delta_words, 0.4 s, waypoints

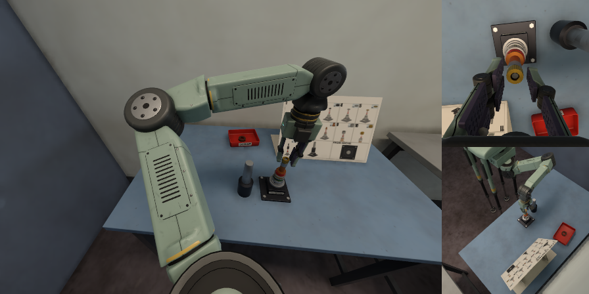R 215 343 339, 0 100 0, -98 0 20, 31. Base. Camera 1329, 0 66 75, 100 0 0

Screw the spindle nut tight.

R near 1 ccw 43 close 31
